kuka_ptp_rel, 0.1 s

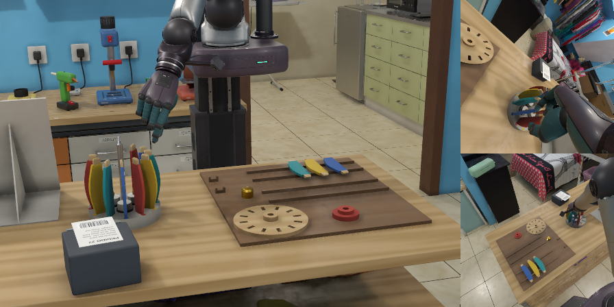R joints 13 43 -16 99 14 1 -22, 566 -264 166, -9 -25 -96, 95 -31 -1, 14, tips 15 26 124, 15 68 125, 6 43 74, -10 40 66, -21 39 59. Torso joints 830. Base. Camera 1966 -395 561, -93 20 -30, 21 98 -3

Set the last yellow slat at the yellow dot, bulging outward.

PTP_REL {A1 3.84, A2 -0.03, A3 6.23, A4 0.72, A5 -2.87, A6 1.16, A7 -3.26}
GRIP(13.9)
